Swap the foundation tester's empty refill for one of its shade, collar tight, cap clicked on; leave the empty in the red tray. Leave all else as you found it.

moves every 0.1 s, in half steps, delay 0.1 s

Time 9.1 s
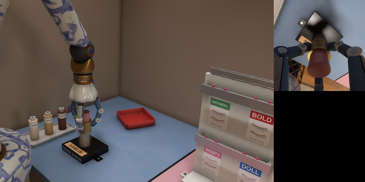C520 R462609453500600500582500443038t500473645i523514645m476512646e434483411

R500496500500388500500
R500496500500388500500e521504478
R500496500500386500500
R500496500500386500500
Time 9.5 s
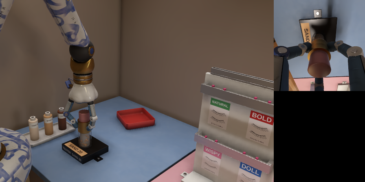C520 R462609453500600500594500533038t500473645i523513645m477512645e437483408

R500496500500388500500
R500496498500388500500e524508476
R500496498500386500500
R500496498500386500500
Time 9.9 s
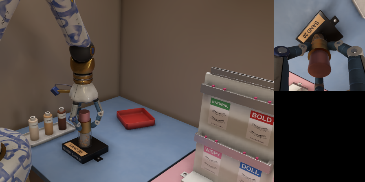C520 R462609453500600500539500592038t500473645i524513645m477513645e442485403

R500496500500388498500e528514473
R500496500500388498500
R500496498498386500500
R500496498498386500500
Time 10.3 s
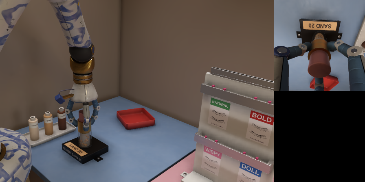C520 R462609453500600500458500591038t500473645i524513645m477513646e449488398

R500498498500388500500e535524468
R500498498500388500500
R500498498500388500500
R500498498500386500500e539534469
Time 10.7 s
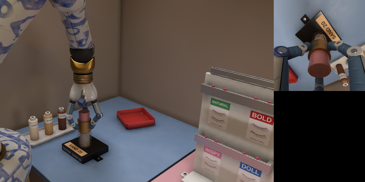C520 R462608454500600500405500530038t500473645i524513645m477513645e456493392

R500498498500386500500
R500498498500388500500
R500498498500388500500
R500498498500386500500e534544474
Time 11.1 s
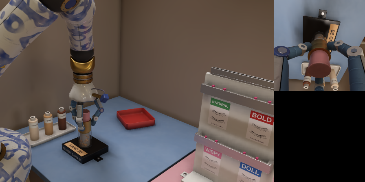C520 R462608454500600500414500449038t500473645i524513645m477513645e464501386

R500498498500390500500t500520491i473484484m528486484
R500498498500404500500t500507497i490494496m510495496
R500498498500422500500t500499500i501500500m500501500
R500498498500454500500t500499500i501500500m499501500
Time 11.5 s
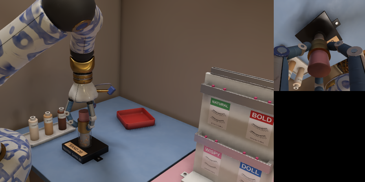C520 R462608453500600500472500404039t500472645i524514646m476512646e471509381

R500500500t500499500i502500500m499501500
Rt500499500i502500500m499501500
Rt500497500i504502500m498503500
Ri503502500m498503500
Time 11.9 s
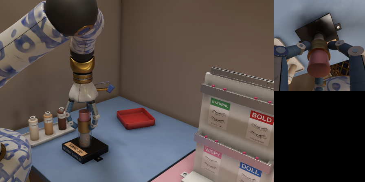C520 R462608453500600500485500401044t500470646i526514646m474514646e472511380

Rm497502500
R498500500t500499500i502502500m497502500
Rt500498500
R498500500t500498501i502502501
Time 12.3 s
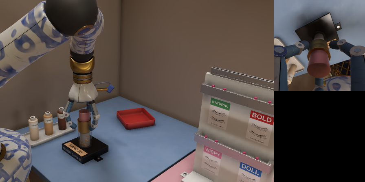C520 R462608453500600500484500401051t500467646i529516646m470517646e472511381

hold
hold
R500500500500530500500e498496500
R500500500500562500500
R500500500500588500500
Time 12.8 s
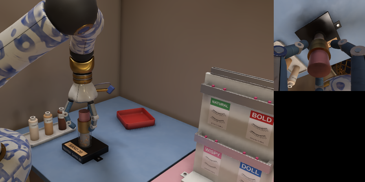C520 R462608453500600500470500405055t500465647i531518647m470517646e472510381

R500500500500604500500
R500498500500612500500
R500498500500614500500
R500498500500612500500e467464522
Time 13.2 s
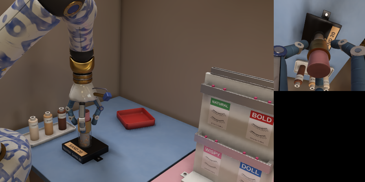C520 R462608453500600500412500452055t500465647i531518647m470517646e466502385

R500498500500612500500
R500500500502614500500
R500500500500614500500
R500498500500612500500e464472527
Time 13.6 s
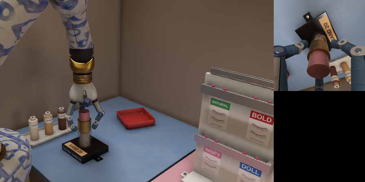C520 R462608453500600500406500533055t500465647i531518647m470517646e458494390

R502498500500612500500
R500498500500612500500
R500498502500612500500
R500500500500612500500
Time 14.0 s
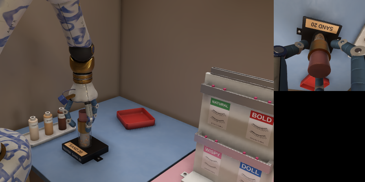C520 R462608453500600500461500592055t500465647i531518647m470517646e450489396

R500500500500614500500e474486523
R500498500500614500500
R500498500500612500500
R500500500502612500500
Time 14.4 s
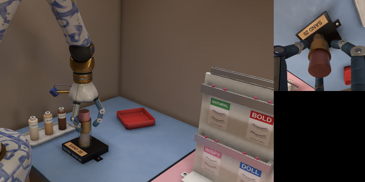C520 R462608453500600500542501591055t500465647i531518647m470517646e443485402

R500500500502612500500
R500500500500612500500
R500498500500612500500e484496515
R500498500500614500500
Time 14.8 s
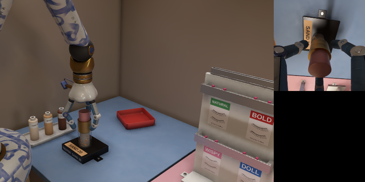C520 R462608453500600500595500530055t500465647i531518647m470517646e438483407

R500500500500614500500
R500500500500612500500
R500500500502612500500
R500500500502612500500
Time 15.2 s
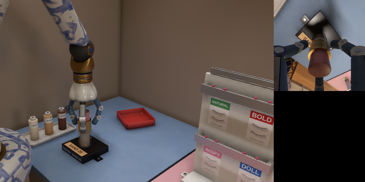C520 R462608453500600499591500459055t500465647i531518647m470517646e434482410

R500500500500612500500
R500498500500612500500e488498510
R500498500500610500500t500503500i497498500m502499501
R500500500500598500500t500505500i495497500m507496501
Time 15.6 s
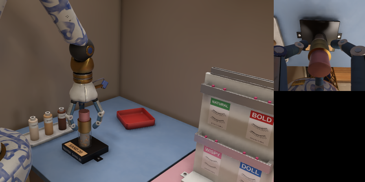C520 R462608453500600500521500402055t500465647i531518647m470517646e431482413

R500500500500578500500t500505500m508495500
R500498500500544500500t500505500i495497500m505497500
R500498500500516500500t500505500i495497500m501500500
R500500500t500505498i493496497m508495497
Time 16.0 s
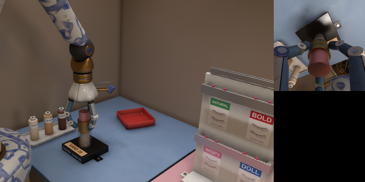C520 R462608453500600500475500403043t500471647i526515647m475514647e429482415

Rt500517493i479488489m524486488
R500500500500494500500t500519492i476486487m526484486
R500498500500468500500t500520491i476486487m526485485
R500498500500440500500t500522490i473484485m529484483
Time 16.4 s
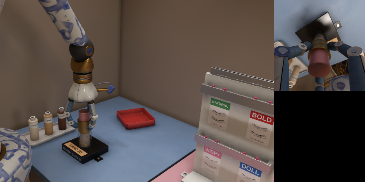C520 R462608453500600500478500402039t500473646i524514646m477513646e429482415

R500498500500414500500t500524488i471482482m531482480
R500498500500396500500t500525488i469482481m532481479e515502483
R500498500500388500500
R500498500500386500500t500525487i468481479m533481478
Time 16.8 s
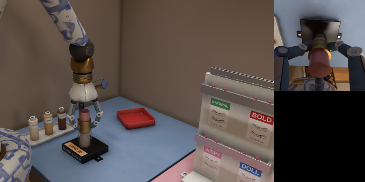C520 R462608453500600500543500410038t500473646i523514646m477513646e431482413

R500498500500386500500i469481480
R500498500500386500500
R500498500500386500500t500526487i468480479m534480477e519502480
R500498500500388500500
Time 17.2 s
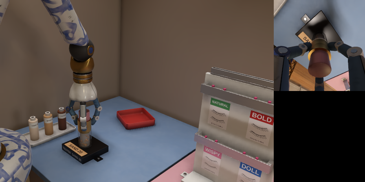C520 R462608453500600500596500472038t500473645i523515646m477513646e434482410

R500498500500388500500i467479478m535480476
R500498500500386500500
R500498500500386500500e525506477
R500498500500388500500
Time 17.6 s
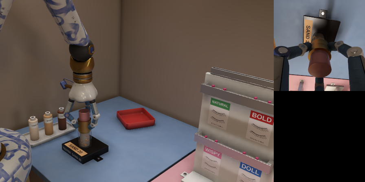C520 R462608453500600500590500543038t500473645i523514646m477513646e438483406

R500498500500388500500
R498498500498386500500
R498498500498386500500e528514475
R498500500500388500500
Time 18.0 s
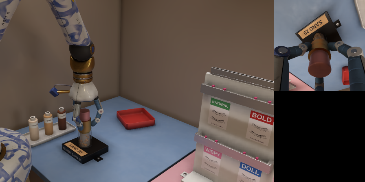C520 R462608453500600500519500598038t500473645i523514646m477513646e443485402

R498500498500388500500
R498498498500386500500
R498500498498386500500i468480479m534480477e539524469
R498500498500388500500
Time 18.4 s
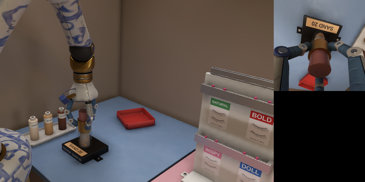C520 R462608453500600500440500580038t500473645i523514646m477513646e449488396

R498500498500388500500
R498500498500388500500
R498500498498386500500e542536470
R498500498498386500500
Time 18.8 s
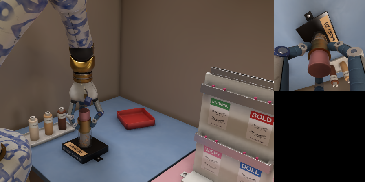C520 R462608454500600500400500510038t500473645i523514646m477513646e457494390

R498500498500386500500i469479478m535481476
R498500498500388500500
R500500498500388500500e538544475
R500500498500390500500t500521491i475484485m528485484
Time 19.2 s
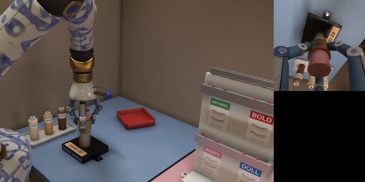C520 R462607454500600500426500433038t500473645i523514646m477513646e466502384

R500500498500402500500t500507497i491494496m510494496
R500500498500422500500t500499500i500501500m499500500
R500502498500456500500t500499500i501501500m499501500
R498502500500484500500t500499500i501501500m499501500
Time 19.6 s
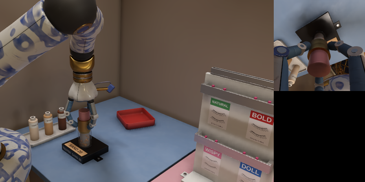C520 R462607453500600500482500402041t500471646i524515646m476513646e471510380

Rt500499500i502501500m499501500
R500500500t500495500i505502500m495504500
Rt500494500i505502500m494504500
Rt500496500
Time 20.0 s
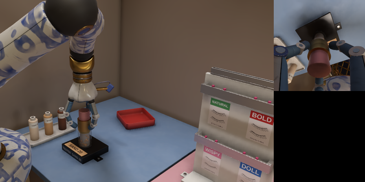C520 R462607453500600500485500401048t500467646i528516646m473515646e472511380

R500500500500512500500
R500500500500538500500
R500498500500568500500e485478509
R500498500500594500500
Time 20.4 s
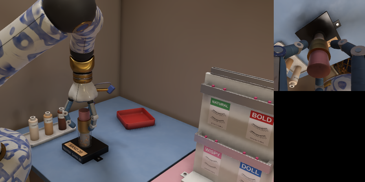C520 R462608453500600500466500406055t500464646i531518646m469518646e471509381

R500500500500608500500
R500500500500612500500
R500498500500612500500e465462522
R500498500500612500500
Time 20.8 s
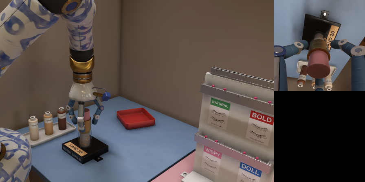C520 R462608453500600500414500448055t500464646i531518646m469518646e465501385

R500498502500612500500
R500498502500614500500
R500498500500614500500e464470527
R500500500500612500500
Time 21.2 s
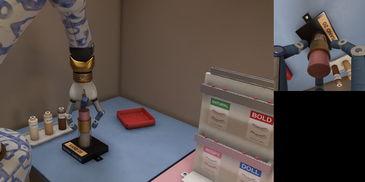C520 R462607453500600500408500538055t500464646i531518646m469518646e457493391

R500500500500612500500
R500498500500614500500
R500498500500614500500
R500500500500612500500e472484523
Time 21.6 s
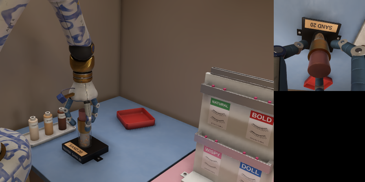C520 R462607453500600500467500594055t500464646i531518646m469518646e449488397

R500500500500612500500
R500500500502612500500
R500498500502612500500
R500498500500612500500
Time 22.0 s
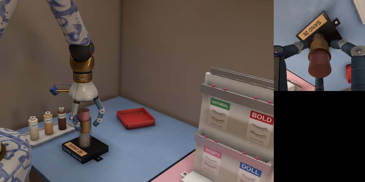C520 R462608453500600500547500588055t500464646i531518646m469518646e442485402

R500500500500612500500e481494518
R500500500500612500500
R500500500500614500500
R500498500500614500500
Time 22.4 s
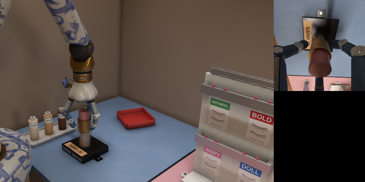C520 R462608453500600500594500535055t500464646i531518646m469518646e437483406

R500498500502612500500
R500498500502612500500
R500500500500612500500e490498512
R500500500500614500500
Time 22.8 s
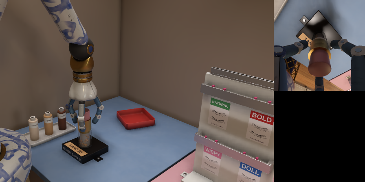C520 R462607453500600500583500445055t500464646i531518646m469518646e433482410

R500500500500614500500
R500500500500612500500
R500500500502606500500t500503500i497498500m504498500
R500498500502592500500t500509500i492495500m508495500
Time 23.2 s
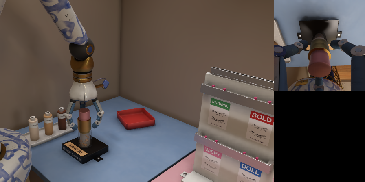C520 R462608453500600500515500401055t500464646i531518646m469518646e430482413

R500498500500568500500t500502500i497498499m503498499
R500500500498534500500t500511497i485492495m515492495
R500500500500510500500t500502500i498499500m502499500
R500500500t500499501i501501501m499500501
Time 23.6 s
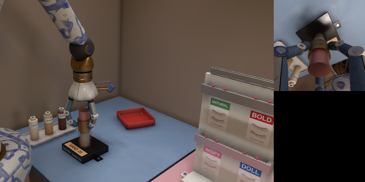C520 R462607453500600500475500403041t500471645i524514645m476514645e428481414

Rt500510497i486492495m514491494
R500500500500488500500t500523490i471484484m529483483
R500500500500462500500t500530484i464480475m536479474
R500500500498434500500t500528485m535480476
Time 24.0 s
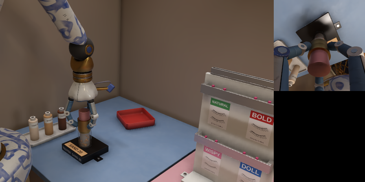C520 R462607453500600500481500402038t500473646i523514646m476513645e428481414

R500498500498410500500i466479476m535481476e516502485
R500498500500398500500i467478476
R500498500500392500500t500527486
R500498500500392500500
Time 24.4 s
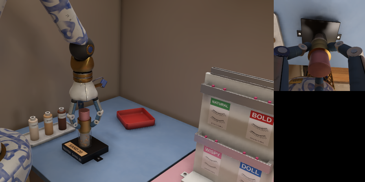C520 R462607453500600500546500411038t500473645i523514645m477513645e431482412

R500498500500392500500
R500498500500392500500
R500498500500390500500e519502482
R500498500500390500500
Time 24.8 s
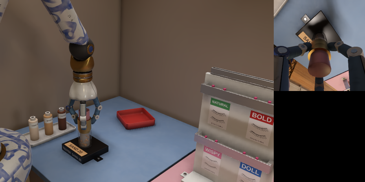C520 R462607453500600500596500471038t500473645i523514645m477513645e433482410

R500498500500392500500
R500498500500392500500
R500498500500392500500i467478476m536482476e521506480
R500500500500392500500
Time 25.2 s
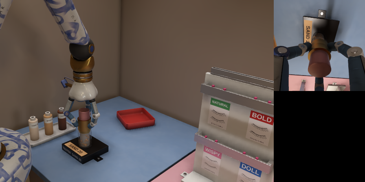C520 R462607453500600500587500549038t500473645i523514645m477513645e437483406

R500500500500392500500
R500500500500392498500
R498500500500392498500e526512475
R498500500498390500500
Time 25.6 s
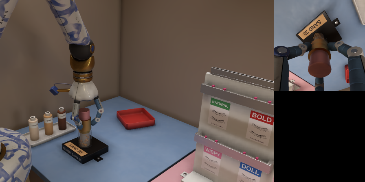C520 R462607453500600500526500596038t500473645i523514645m477514645e442484402

R500500498498390500500
R498500498500392500500
R498500498500392500500
R498500498500392500500e537524469
